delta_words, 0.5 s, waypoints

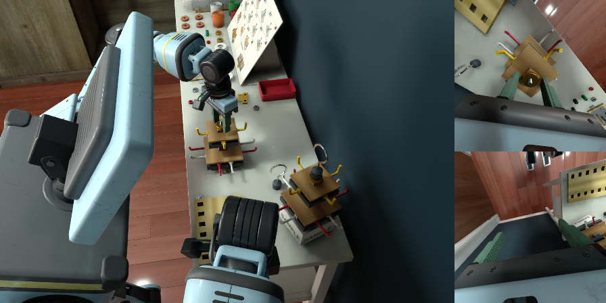R 13 655 266, 0 100 0, -13 0 99, 110. L -46 823 841, 0 100 0, -60 0 80, 44. Base. Camera 1837, -3 75 66, 100 3 0

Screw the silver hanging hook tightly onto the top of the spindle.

R right 0 L right 9 up 29 near 6 ccw 1 B500500500
